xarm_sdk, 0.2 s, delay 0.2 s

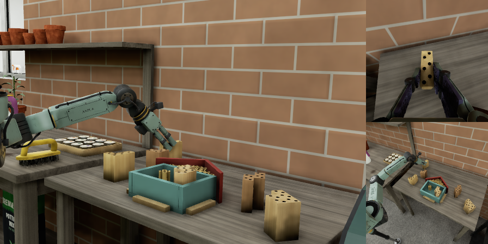R 915 167 81, 69 -12 -72, -17 -99 0, 27. Base. Camera -19 -880 360, 69 71 -14, 72 -69 3
arm.set_servo_cartesian([914.9, 166.9, 81.4, -179.7, -44.3, -10.1])
arm.set_gripper_position(190)
base.move(0.0, 0.0, 0.0)

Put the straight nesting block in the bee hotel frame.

arm.set_servo_cartesian([914.7, 166.2, 84.8, -179.7, -44.3, -10.0])
arm.set_gripper_position(127)
base.move(-0.1, 0.1, 0.0)
